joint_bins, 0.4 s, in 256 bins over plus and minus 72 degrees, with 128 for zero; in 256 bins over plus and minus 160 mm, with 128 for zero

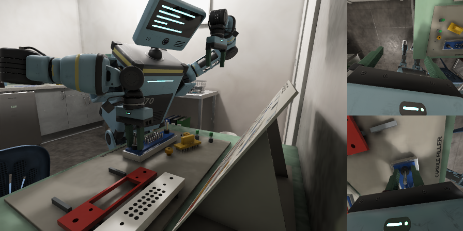R joints 140 69 -111 124 -85 85 -51, 417 -322 55, 0 0 -100, -96 -26 -1, 32. L joints 160 41 -87 109 -50 107 -105, 371 177 322, 0 0 -100, 0 -100 0, 110. Torso joints 379. Base. Camera 898 -627 282, -69 69 -23, 70 71 2

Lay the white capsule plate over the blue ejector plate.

138 125 131 120 138 137 122 166 128 128 128 128 128 128 128 255 128 128 128 128
